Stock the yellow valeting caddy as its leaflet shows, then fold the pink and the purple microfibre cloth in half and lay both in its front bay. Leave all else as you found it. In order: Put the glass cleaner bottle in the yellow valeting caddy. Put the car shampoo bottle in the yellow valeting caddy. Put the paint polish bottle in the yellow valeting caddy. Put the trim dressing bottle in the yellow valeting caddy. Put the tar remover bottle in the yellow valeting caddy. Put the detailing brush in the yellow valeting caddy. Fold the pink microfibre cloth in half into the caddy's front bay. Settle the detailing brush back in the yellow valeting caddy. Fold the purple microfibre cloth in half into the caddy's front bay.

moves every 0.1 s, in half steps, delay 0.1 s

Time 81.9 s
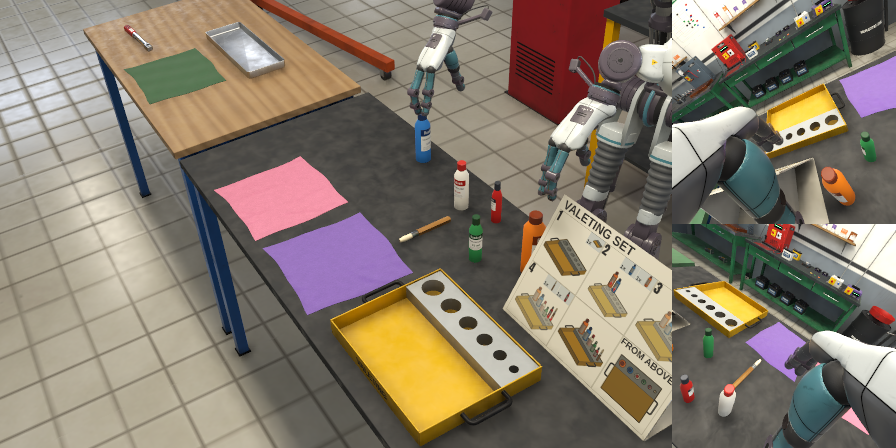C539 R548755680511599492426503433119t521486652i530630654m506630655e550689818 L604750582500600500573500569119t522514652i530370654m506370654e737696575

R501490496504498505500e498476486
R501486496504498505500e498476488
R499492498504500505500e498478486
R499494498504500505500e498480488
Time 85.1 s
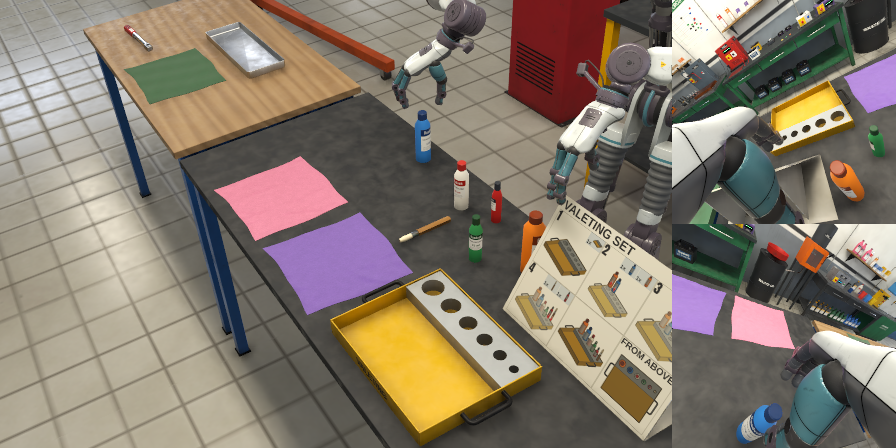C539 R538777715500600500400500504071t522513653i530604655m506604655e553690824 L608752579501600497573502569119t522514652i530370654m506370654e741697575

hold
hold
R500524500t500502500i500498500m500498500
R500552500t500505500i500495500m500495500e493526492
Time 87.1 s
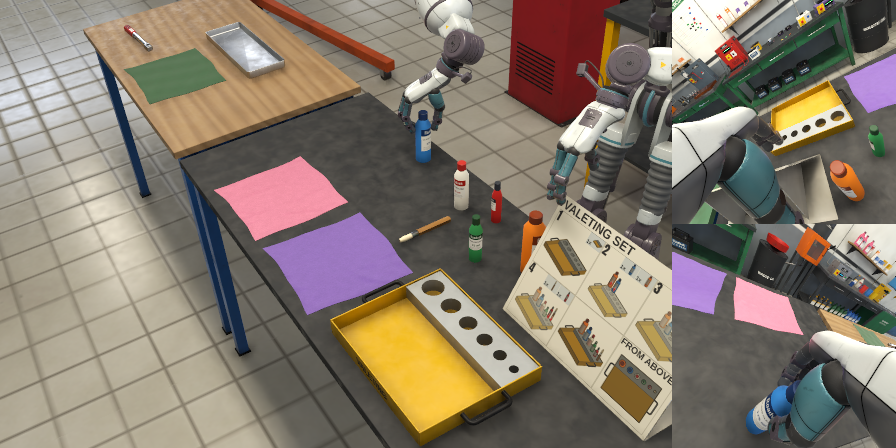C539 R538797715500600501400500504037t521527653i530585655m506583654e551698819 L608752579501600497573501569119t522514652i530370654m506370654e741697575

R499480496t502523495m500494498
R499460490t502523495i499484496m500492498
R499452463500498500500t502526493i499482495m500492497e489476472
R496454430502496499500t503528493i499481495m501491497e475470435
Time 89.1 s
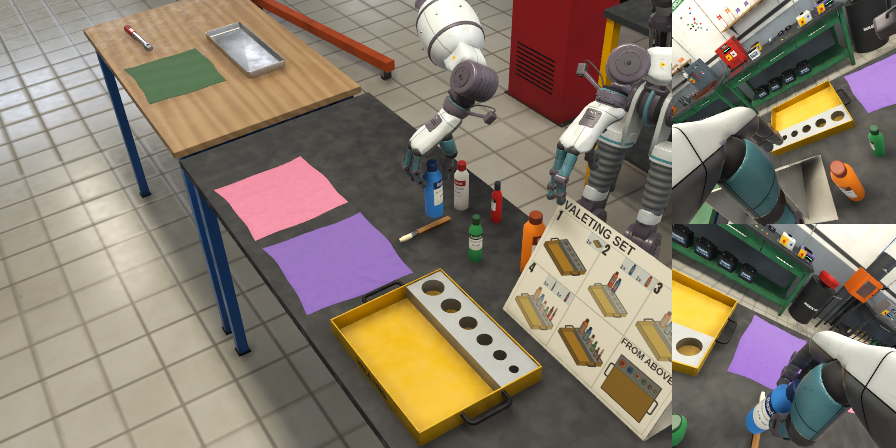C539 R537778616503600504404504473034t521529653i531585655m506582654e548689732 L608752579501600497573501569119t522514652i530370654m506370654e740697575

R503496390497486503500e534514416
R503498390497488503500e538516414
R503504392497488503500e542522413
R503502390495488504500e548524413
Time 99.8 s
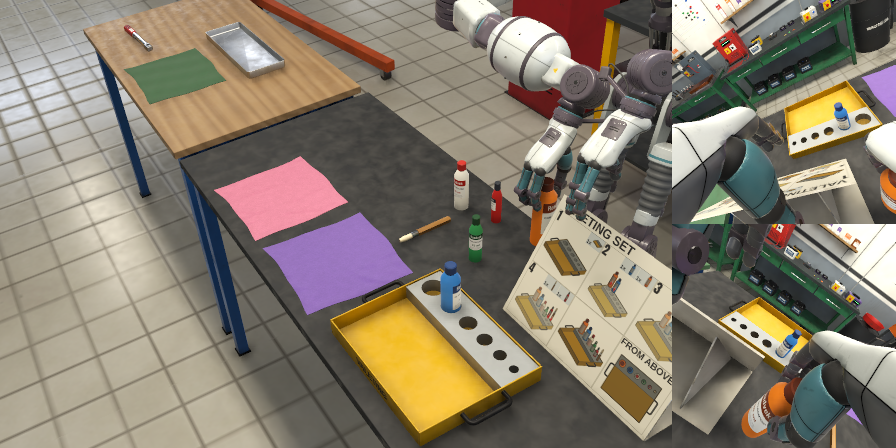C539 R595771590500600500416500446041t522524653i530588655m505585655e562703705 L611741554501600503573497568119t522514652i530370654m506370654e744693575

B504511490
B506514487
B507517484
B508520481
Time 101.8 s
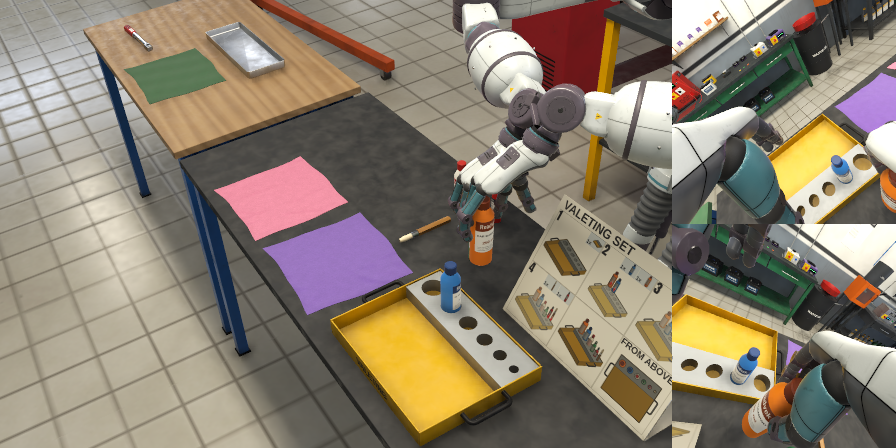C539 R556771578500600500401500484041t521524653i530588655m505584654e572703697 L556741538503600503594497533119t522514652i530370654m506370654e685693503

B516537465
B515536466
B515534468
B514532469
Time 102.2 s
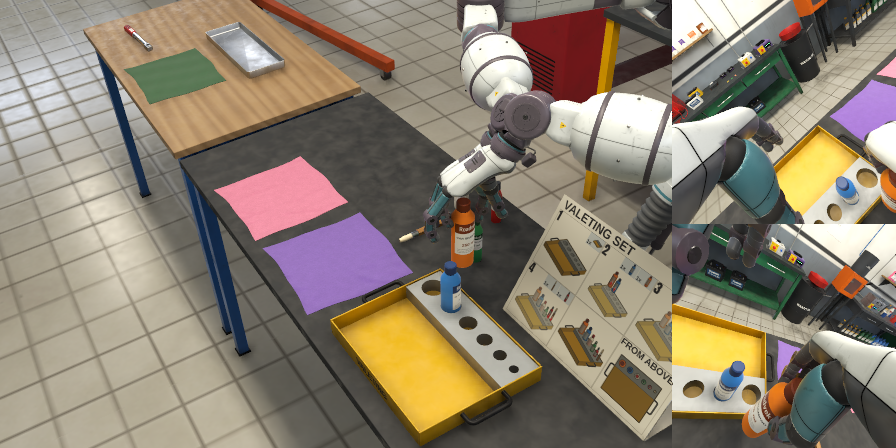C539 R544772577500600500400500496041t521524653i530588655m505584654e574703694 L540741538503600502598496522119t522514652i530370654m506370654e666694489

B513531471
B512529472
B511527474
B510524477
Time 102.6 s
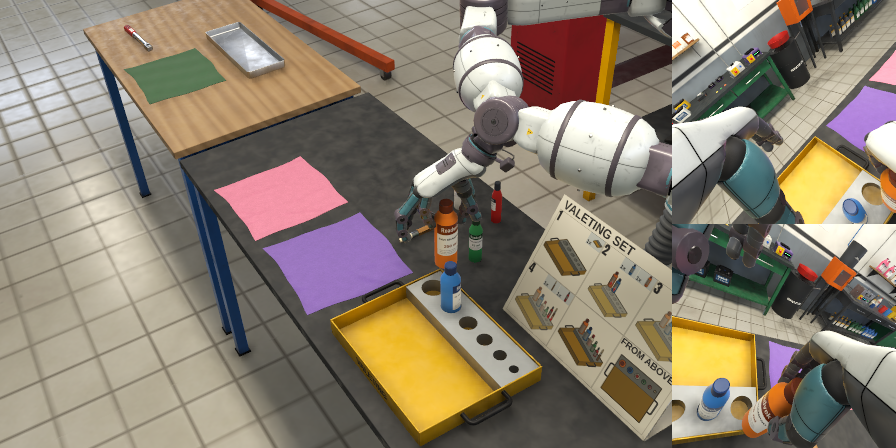C539 R536772578500600500400500504041t521524653i530588655m505584654e576703692 L528741539503600502599496513119t522514652i530370654m506370654e650694480

B509522480
B508519482
B507516485
B505513488
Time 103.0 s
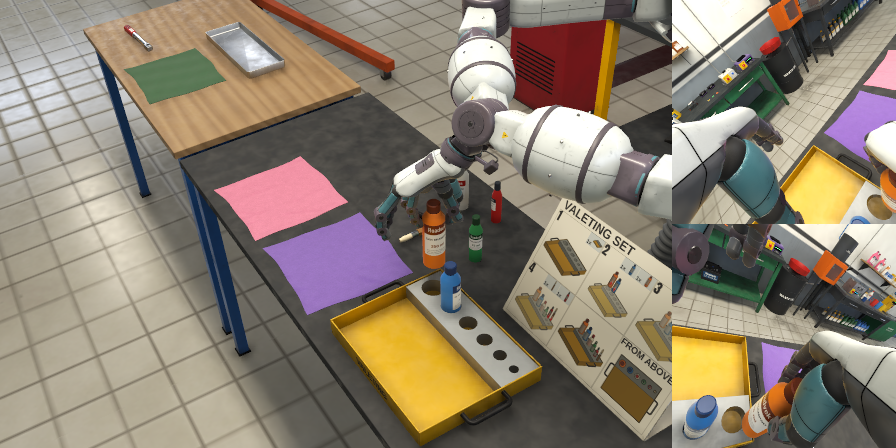C539 R531772579500600500400500509041t521524653i530588655m505584654e576703690 L521741540503600502600496508119t522514652i530370654m506370654e639694474

B504510491
B503507493
hold
hold
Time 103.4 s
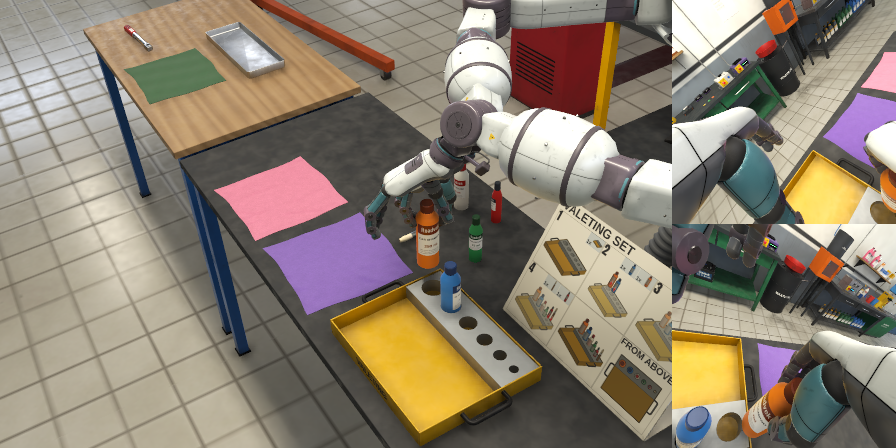C539 R528771579500600500401500512041t521524653i530588655m505584654e577703690 L517741541503600502600497506119t522514652i530370654m506370654e634693473

Rt503532492
hold
hold
hold
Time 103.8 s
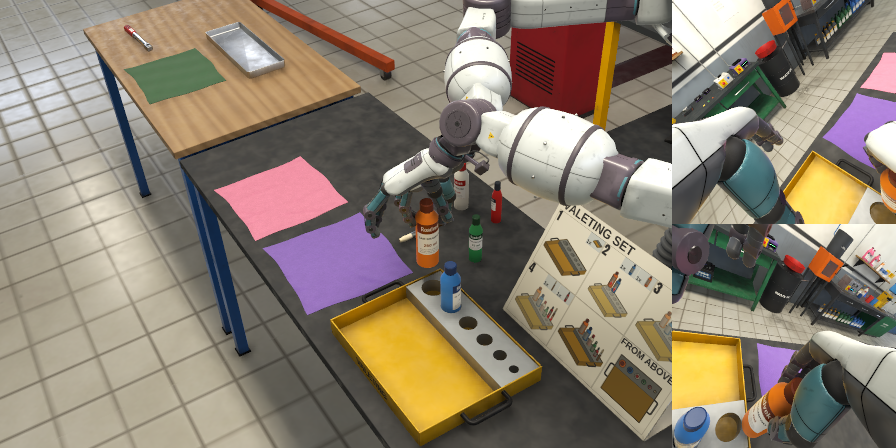C539 R529771579500600500401500512041t521524653i530588655m505584654e577703690 L518741541503600502600497506119t522514652i530370654m506370654e635693473

R503508478
R508518458
R508528453
R507530462
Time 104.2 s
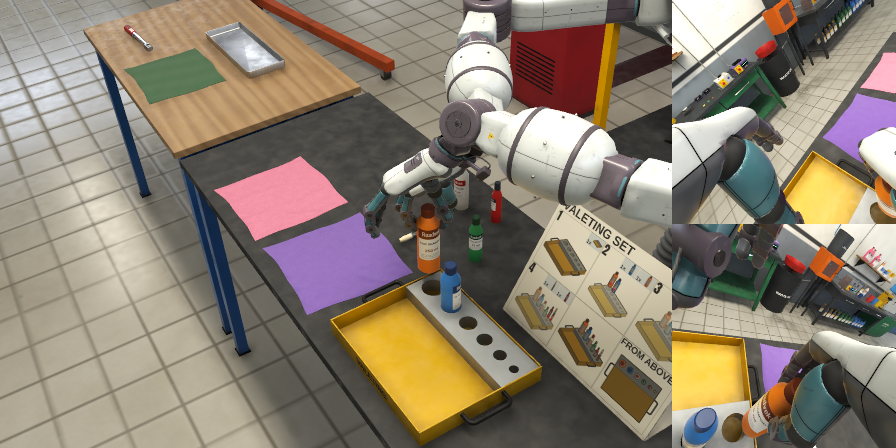C539 R529774574500600500401500512041t521524653i530588655m505584654e576706683 L517741541503600502600497506119t522514652i530370654m506370654e634694473

R505518477
hold
hold
R501498502
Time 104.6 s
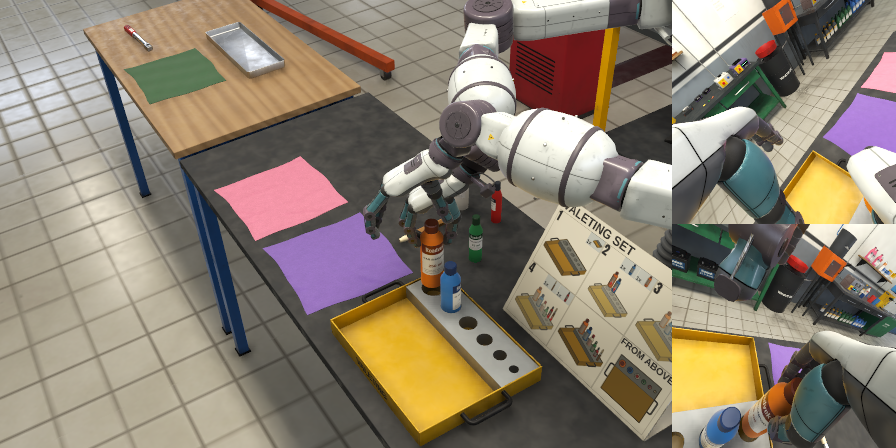C539 R530778570500600500401500512041t521524653i530588655m505584654e576708680 L517741541503600502600497506119t522514652i530370654m506370654e635693473

hold
hold
R497500499
hold
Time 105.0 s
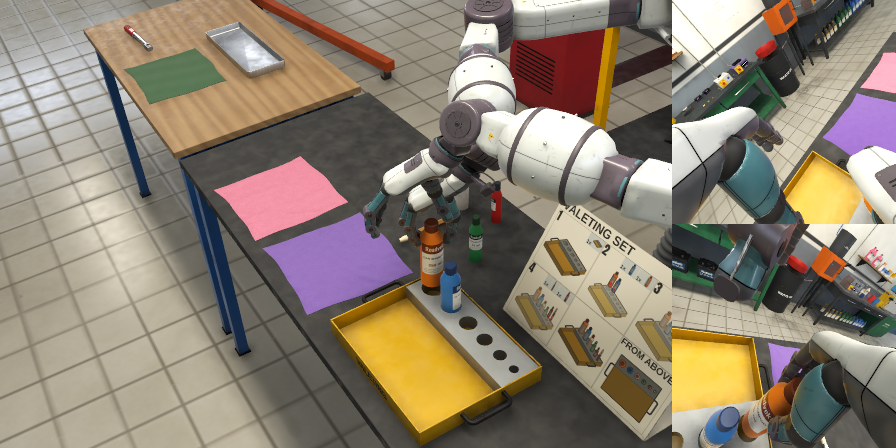C539 R530778570500600500401500512041t521524653i530588655m505584654e576708680 L517741541503600502600497506119t522514652i530370654m506370654e635694473

hold
hold
R502508506497500499500e501500508
R504518507496500499500e501508516
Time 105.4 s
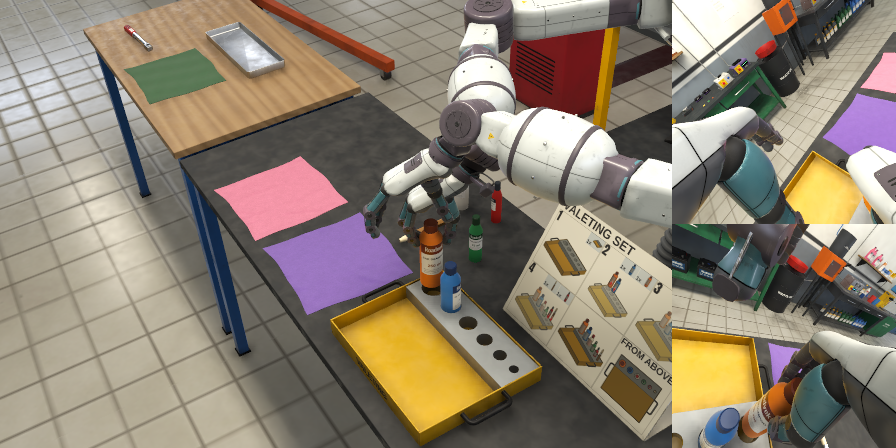C539 R530779570501600500401501512041t521524653i530588655m505584654e576708681 L517741541503600502600497506119t522514652i530370654m506370654e635693473

R502522508496500499500e502514512
R501520504e502512506
R501518502e501510502
R502522499e502512499
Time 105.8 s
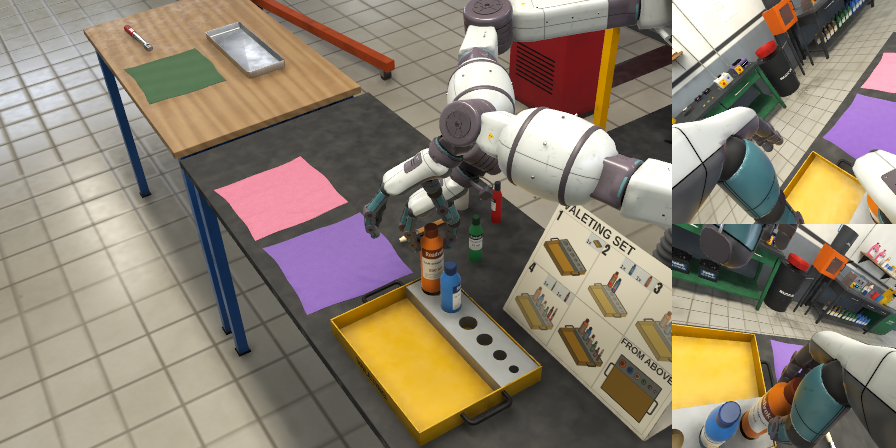C539 R530783571501600498401501512041t521524653i530588655m505584654e577711682 L517741541503600502600497506119t522514652i530370654m506370654e635693473

R500526500e501514497
R497526499e501514497
R500534500e501518497
R503532501e502518499
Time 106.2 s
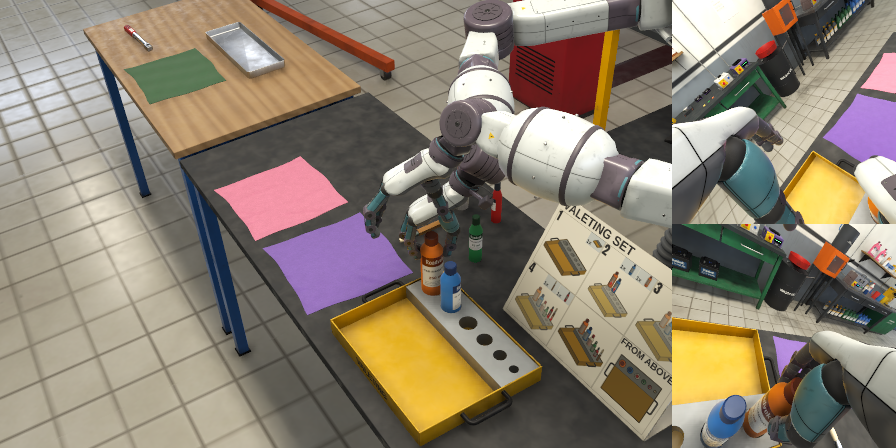C539 R530791571501600498401501512041t521524653i530588655m505584654e577715681 L517741541503600502600496506119t522514652i530370654m506370654e634694473

R500516500e502508499
hold
hold
hold
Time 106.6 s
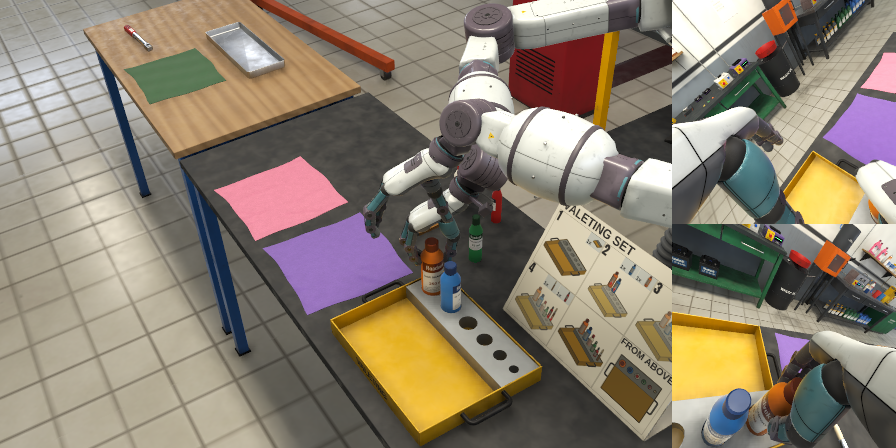C539 R530792571501600498401501512041t522524653i530588655m505584654e577716681 L518741541503600502600497506119t522514652i530370654m506370654e635694473

Rt502524495i500485496m501490496 Lt500499500i500501500m500502500
Rt501508499i500495499m500497499 Lt500495501i500505501m500505500
R500498500t500499500i500501500m500501500 Lt500492501i500508501m500508500
R500494500 Lt500490501i500510501m500510500
R500480500i500501500m500501500 Lt500490500i500510500m500511500
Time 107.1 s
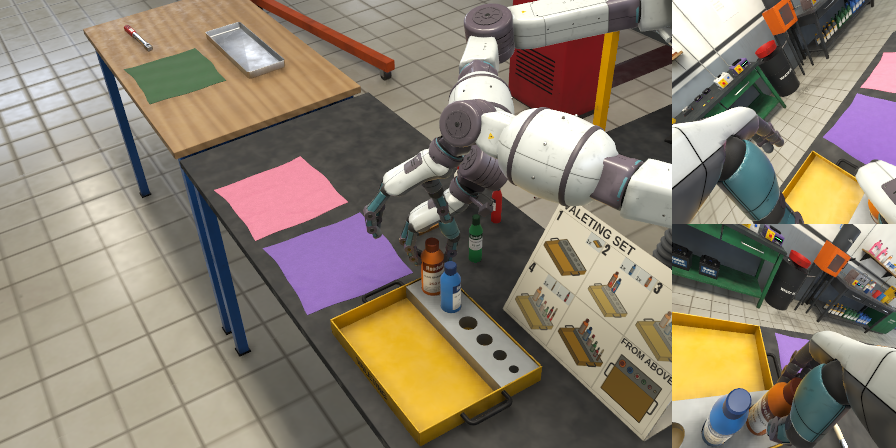C539 R530792571501600498401501512045t522522654i530589655m505586654e577716681 L517741541503600502600497506107t522506653i530379655m506378654e634694473

R500462500t499500500i500501500m500501500 Lt500489500i500510500m500511500
R501448502t500498500i500503500m500503500 Lt500489500i500510500m500511500
R500442506500498500500t500495500i500506500m500508500e497464509 Lt500489500i500510500m500511500
R492434521504496499500t500493500i500508500m500512500e497454522 Lt500494500i500510500m500510500
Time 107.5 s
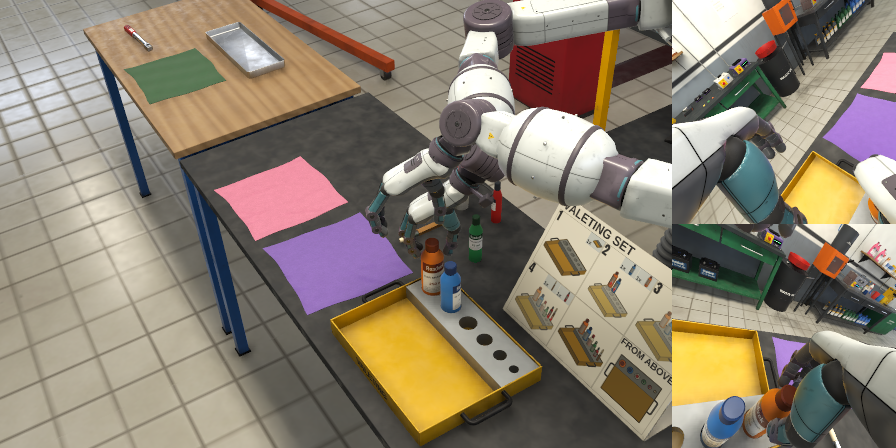C539 R530782571501600497401501511050t521520653i530593655m505589654e577711683 L518741541503600502600497506080t522492653i530392655m506392654e635694473

R481426540506494498500t500492500i500510500m500513500e499452536 Lt500496500i500503500m500505500
R473434559505494496500m500510500e504458551 Lt500496500i500503500m500504500
R465444574505494496500t500497500e507462563 L502500506t499500500i500500499m499500500
R460454580505492496500e508468565 L507504523t500493500i500506500m500503500
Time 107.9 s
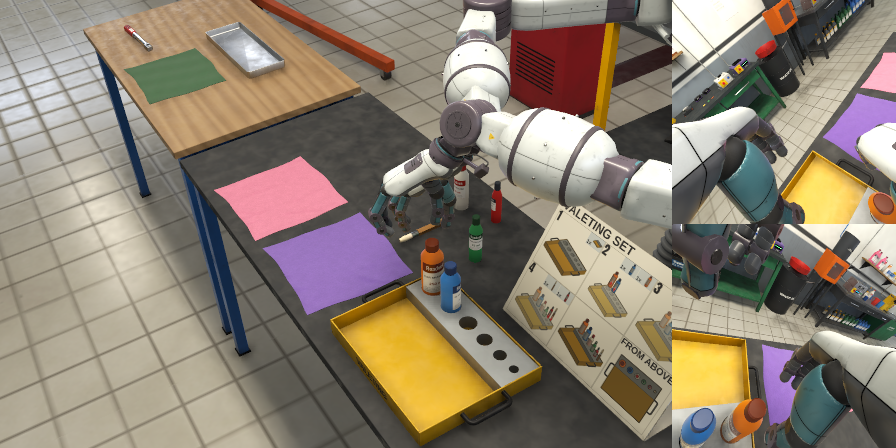C539 R525768583502600502400502507069t521513654i530602655m505603654e577701693 L518741541503600502600497506069t522487653i530398655m506398654e635693473

R457462581505492496500e510474564 L515512546t500499500i500501500m500501500
R452466578503494497500t500501500e513478559 L522518570t500496500i500503500m500502500
R445466578e513482555 L527520590t500501500i500498500m500499500
R443468577e514486550 L532526599i500499500
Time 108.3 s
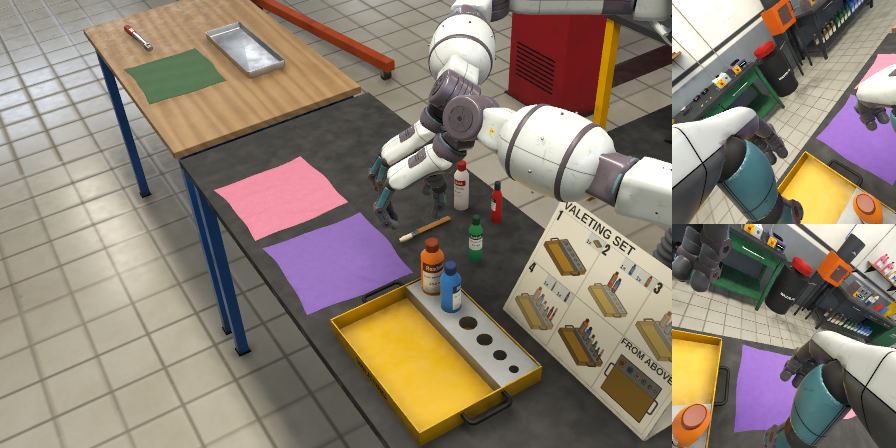C539 R516761598504600504400504502069t521513653i530602655m505603654e579696706 L521744553503600502600497506065t522485653i530400655m506399655e630694476

R438470576e512490544 L534530600500500500500t500501500m500499500
R436466571498500501500e512488536 L534526598
R438472564497502499500e511490528 L535528598
R448476548 L535528598501500502500
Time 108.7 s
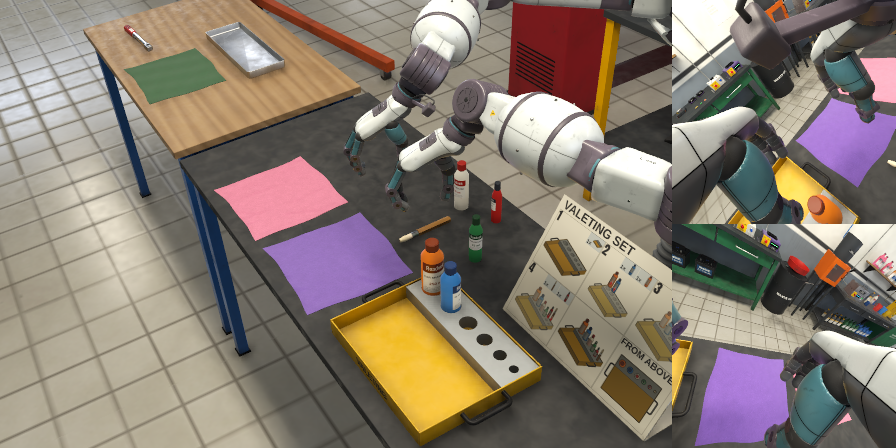C539 R501754616505600503400505503069t521513653i530602655m505603654e582694715 L529751577503600501600497506066t521485653i530399655m506398654e621696483

R464482532 L535530598
R482494516 L535532596e451512551
L535530596e449508556
R500498500 L537530595498500501500e450512560
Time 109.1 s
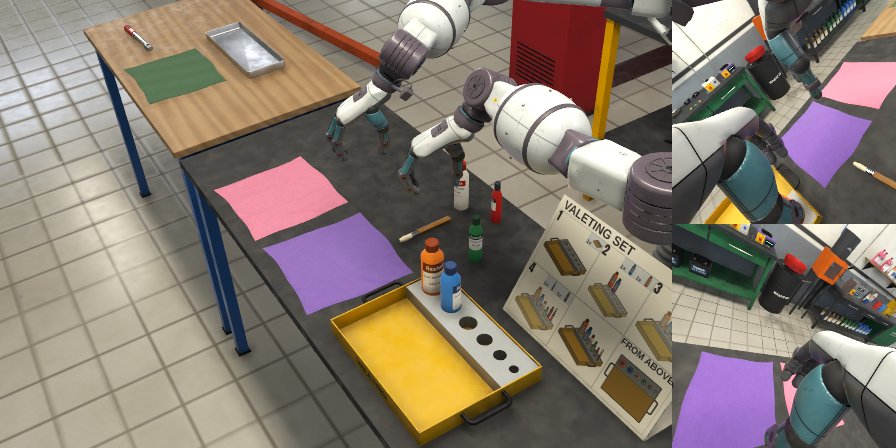C539 R496751620505600503400505503069t521513653i530602655m505603654e582693716 L535757596502600501600498506066t521485653i530399655m506398654e611698494

L537534595e449518564
L535530598e452516568
L537536595500502500500e454520572
L537536595e455522575
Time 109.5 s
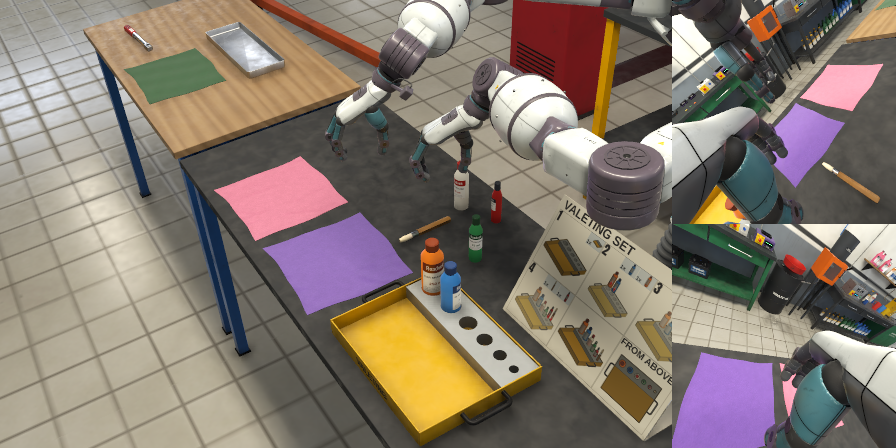C539 R496751620505600503400505503069t521513653i530602655m505603654e582693716 L543764617501600501600499506066t521485653i530399655m506398654e600702509

L539536595e458524580
L536534593501500502500e462524584
L536536593e465526587
L538542593e467532588
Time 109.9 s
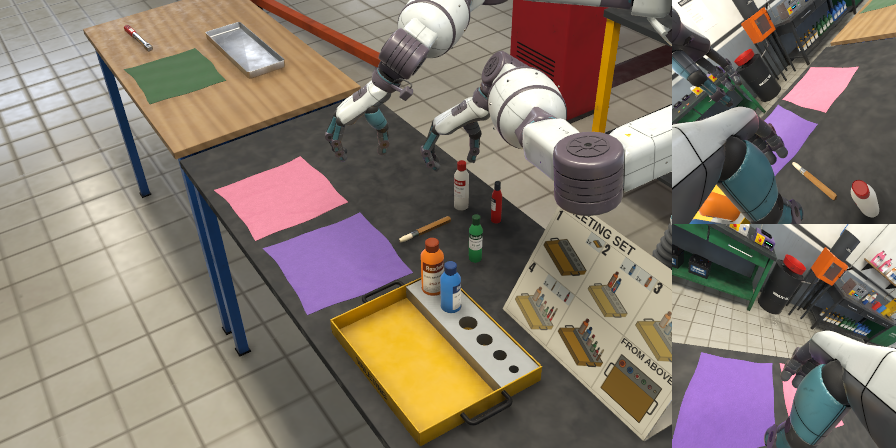C539 R496751620505600503400505503069t521513653i530602655m505603654e582693716 L550772637500600501600500506066t521485653i530399655m506398654e591708527

L536538587e473530586
L528532569e482524569
L519526546
L511514522
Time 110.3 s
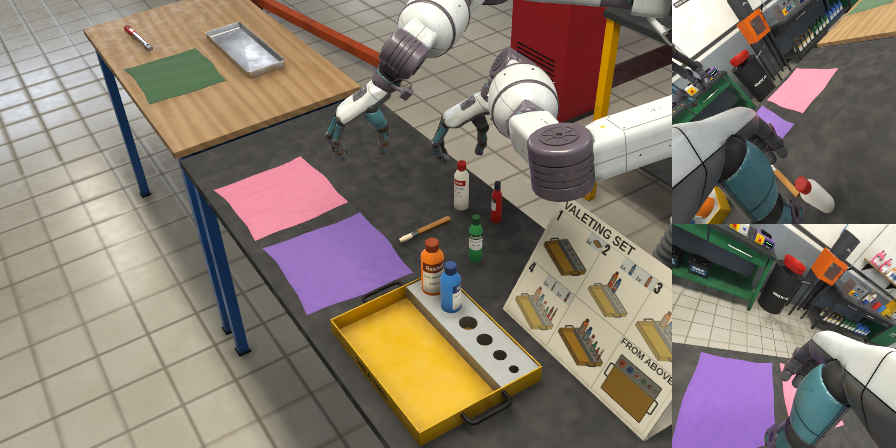C539 R496751620505600503400505503069t521513653i530602655m505603654e582693716 L557780655500600500600500506066t521485653i530399655m506398654e586713542

hold
L499500498
hold
hold
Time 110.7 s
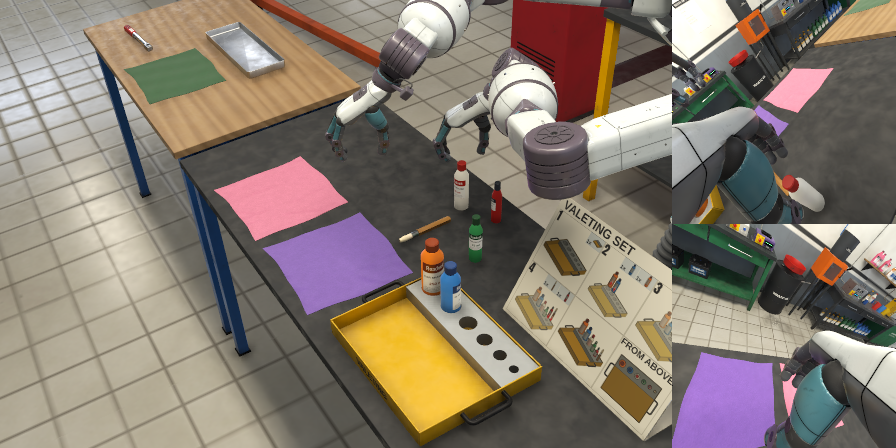C539 R496751620505600503400505503069t521513653i530602655m505603654e582693716 L558781656500600501600500506066t521485653i530399655m506398654e586714542

L499500503498500501500
hold
R499500503 L500500500
hold
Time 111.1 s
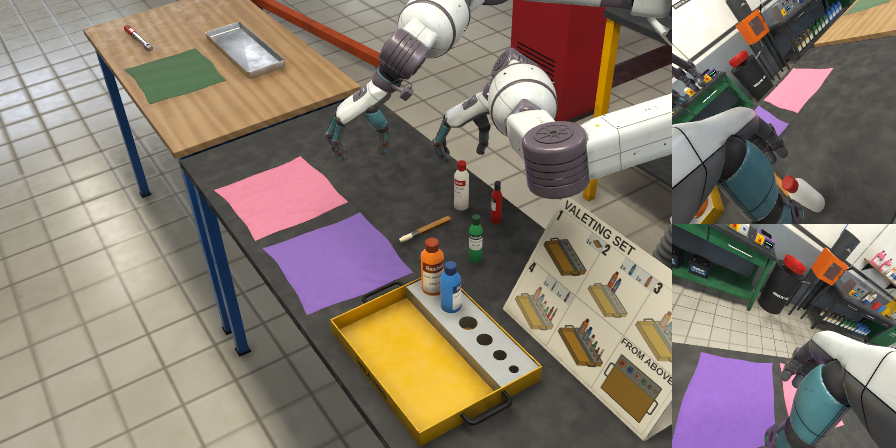C539 R496751620505600503400505503069t521513653i530602655m505603654e582693716 L558781656500600500600500506066t521485653i530399655m506398654e586714543

hold
hold
L499522496t500496500i500503500m500504500
L498546492t500495500i500505500m500505500
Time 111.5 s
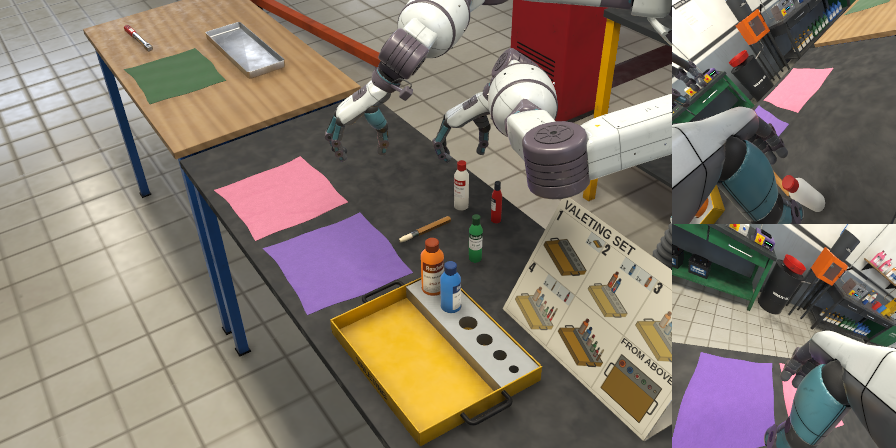C539 R496751620505600503400505503069t521513653i530602655m505603654e582693716 L558784656500600500600500506063t522484653i530400655m506400655e586715543

L498562492t500495500i500505500m500505500e506532494
L499562496t500496500i500505500m500505500e506530498
R500498500 L500554500t500496500i500505500m500505500e504526501
L503542501t500496500i500505500m500505500e504524501
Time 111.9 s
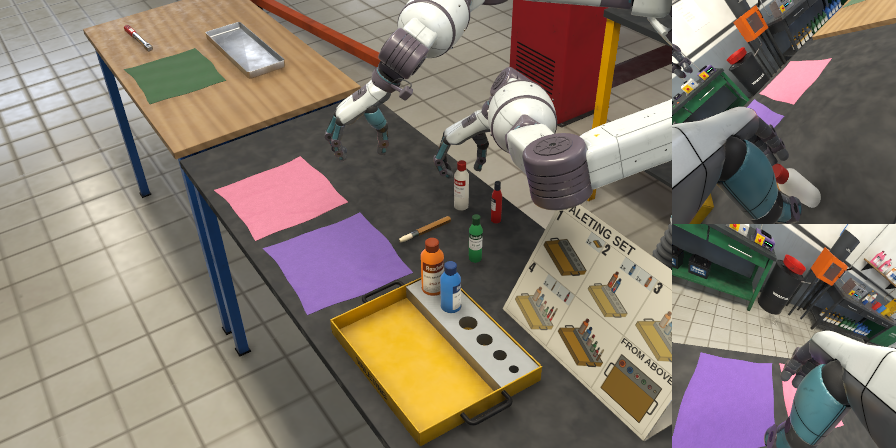C539 R496751620505600503400505503069t521513653i530602655m505603654e582693716 L557797655500600500600500506052t522479653i530407655m506407655e588721543

L502522499t500496500i500505500m500505500e502512499
L500506500t500496500i500505500m500505500
Lt500496500i500505500m500505500
L500500500502500499500t500496500i500505500m500505500
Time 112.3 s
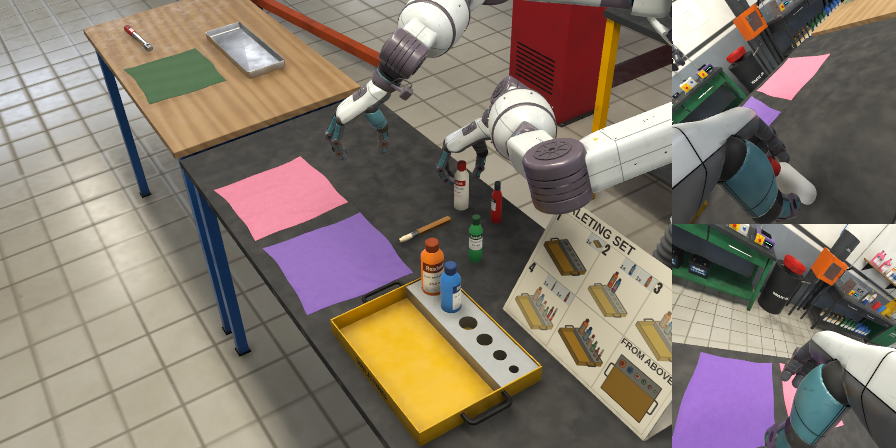C539 R496751620505600503400505503069t521513653i530602655m505603654e582693716 L557798655500600500600500506041t522474653i530413655m506413654e588723543

Lt500496500i500505500m500505500
Lt499496500i500505500m500505500
Lt499495500i500506500m500505500
Lt500495500i500506500m500505500
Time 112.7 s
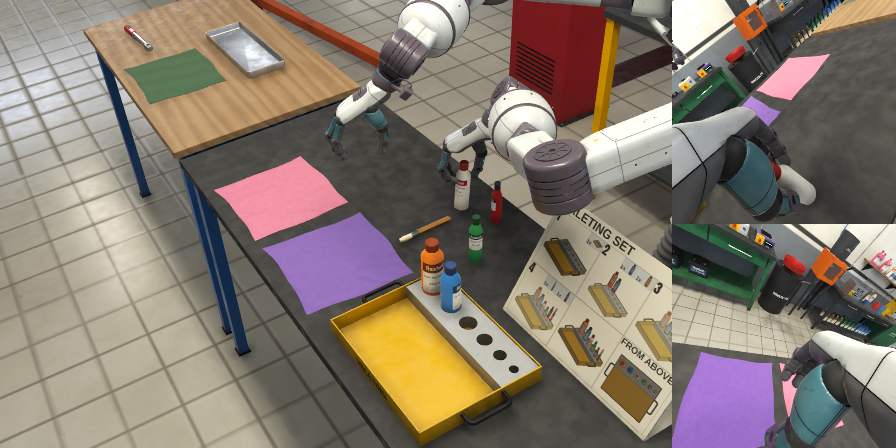C539 R496751620505600503400505503069t521513653i530602655m505603654e582693716 L557798655500600500600500506032t521471654i530418655m506418655e588723543

Lt500499500i500501500m500501500
L500500500t501488497i500507497m500503498
Lt502476493i500514495m500506497
L500496500t503469490i500519493m500510496
L500474500
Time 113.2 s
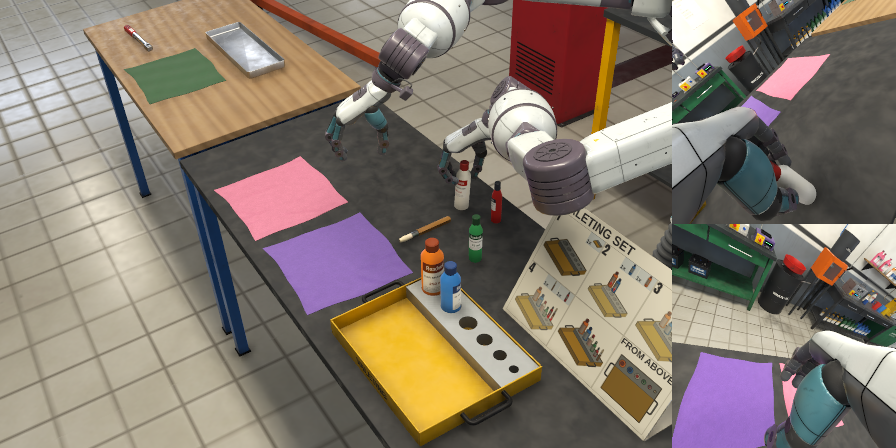C539 R496751620505600503400505503069t521513653i530602655m505603654e582693716 L557798655500600500600500506029t521468653i530419654m505419654e588723542

L502452493t503471491i499521493m501511496
L511432469497500499500e501456470
L520424445496498495500e505448450
L523426428496498493500e514450433
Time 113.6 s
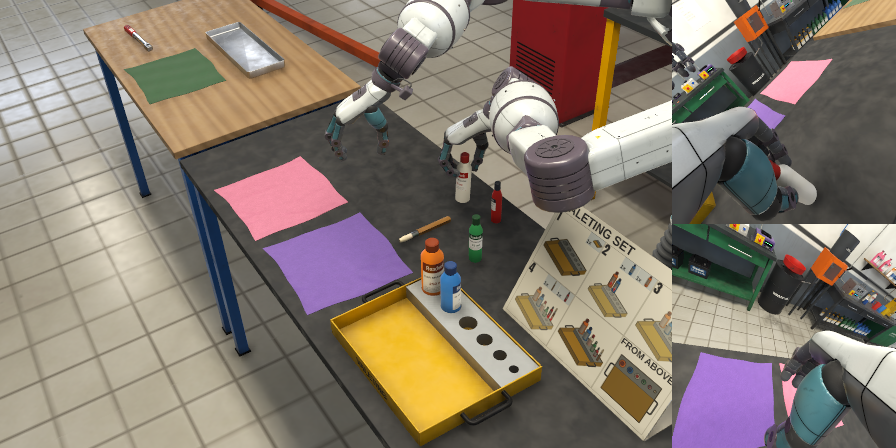C539 R495751621505600503400505503069t521513653i530602655m505603654e582693716 L560785649501600499600499506028t522468653i530419654m506419654e588715536

L525440414496498493500e521458422
L523446407496498493500e530460415
L521456403496496493500e535466413
L516460400496496493500e542468413
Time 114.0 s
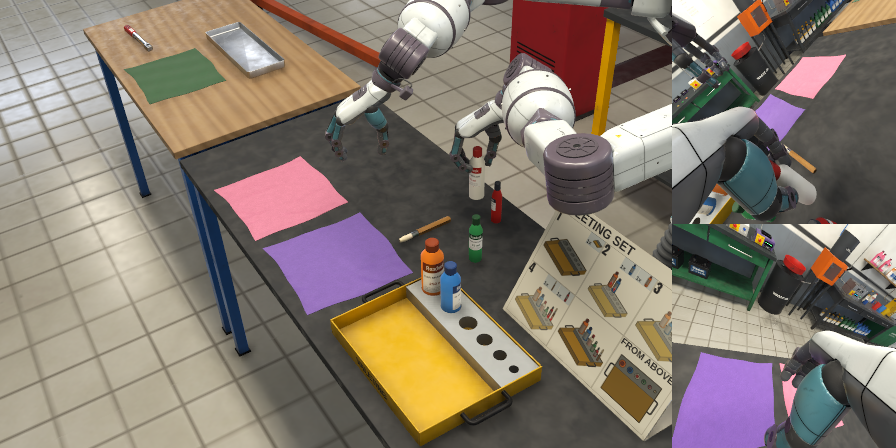C539 R496751620505600503400505503069t521513653i530602655m505603654e582693716 L565774632505600497600495508028t522468653i530419654m506419654e595707518

L516466398493496492500e547470411
L511470396493496492500e552474412
L506476393496496493500e560476412
L501484391496494495500e566484412
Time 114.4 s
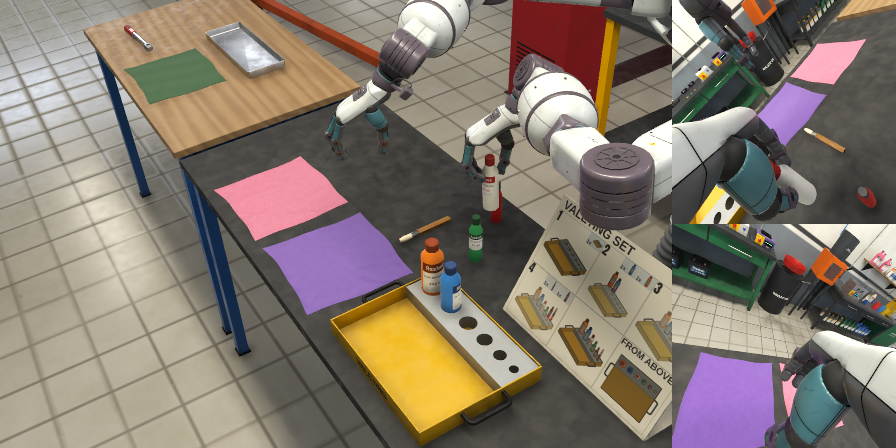C539 R496751620505600503400505503069t521513653i530602655m505603654e582693716 L568767607510599494599490511028t522468653i530419654m506419654e607702499

L496486390497494497500e570486417
L493492391497494497500e575490419
L489500392499494498500e579496424
L481504395501494502500e583500430
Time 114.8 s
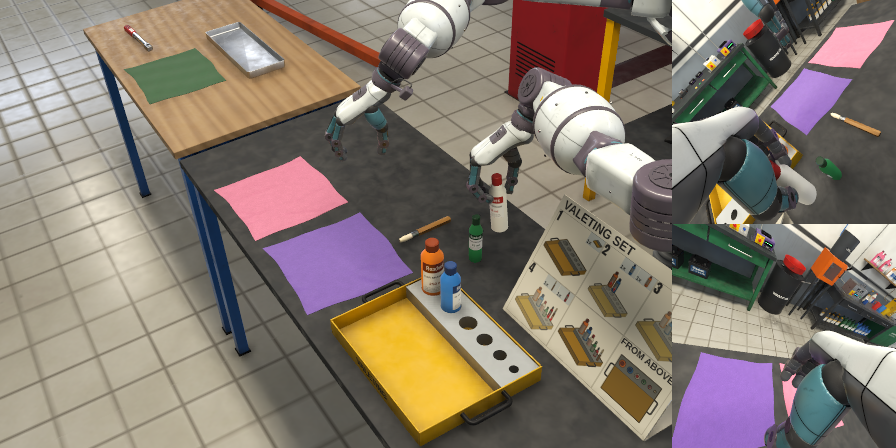C539 R495751620505600503400504503069t521513653i530602655m505603654e582693716 L567765583512599494598489516028t522468653i530419654m506419654e623700481

L475512395501494504500e582506436
L469518397502494506500e580508443
L464526400502496508500e577512450
L458534406503496510500e567514460
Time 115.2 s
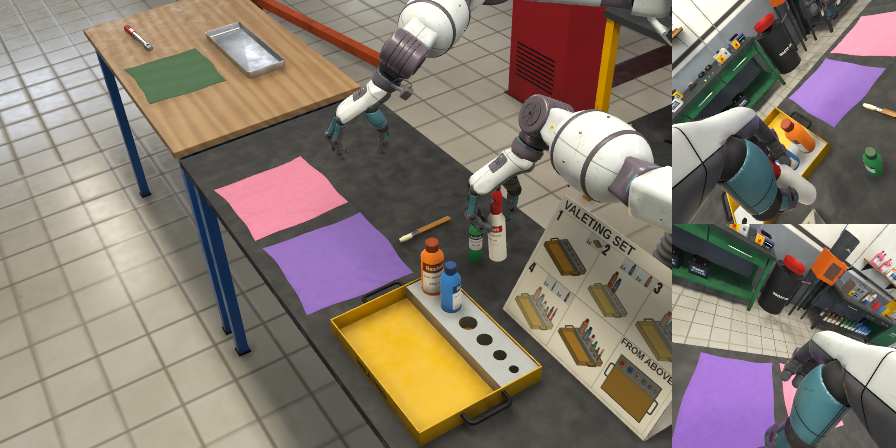C539 R496751620505600503400505503069t521513653i530602655m505603654e582693716 L562768563509599496598491519028t522468653i530419654m506419654e641701468

L453540412503496510500e555516470
L448548422503496510500e541518478
L447554433505496509500e527520487
L458552455504498507500e515520493
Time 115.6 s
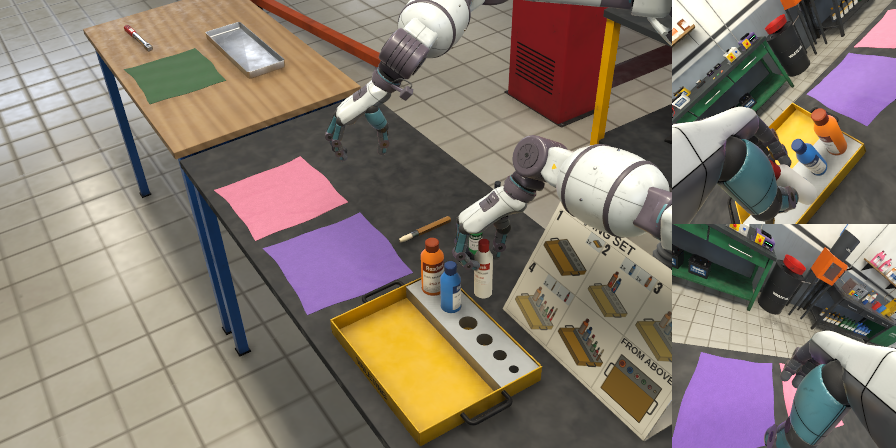C539 R496751620505600503400504503069t521513653i530602655m505603654e582693716 L551778545504600498598497522028t522468653i530419654m506419654e650705464

L473544475502498506500e506516498
L486522490
hold
L501500502501500502500
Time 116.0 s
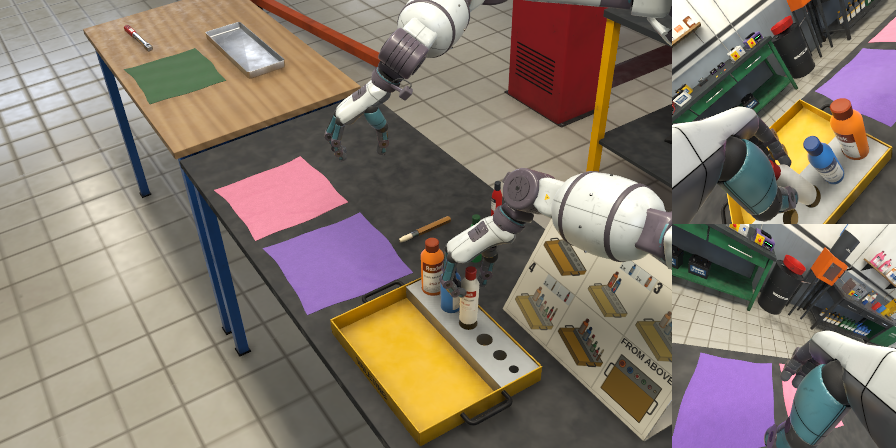C539 R495751620505600503400505503069t521513653i530602655m505603654e582693716 L546785540501600500597499523028t522468653i530419654m506419654e651707464

hold
hold
L500500500
hold
